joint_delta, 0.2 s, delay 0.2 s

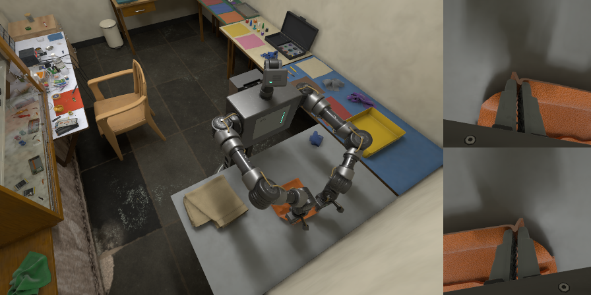R joints 92 7 -119 84 -57 -1 -8, 565 -76 825, 12 4 -99, -6 -100 -5, 4. L joints 86 11 -107 79 -66 -5 -26, 582 89 824, 12 -6 -99, -8 -100 5, 4. Torso joints 732. Base. Camera 653 -599 2038, -49 28 -83, 49 87 1

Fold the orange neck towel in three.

R523526508665492350606496 L504566524694503362596496 T504 B500500500
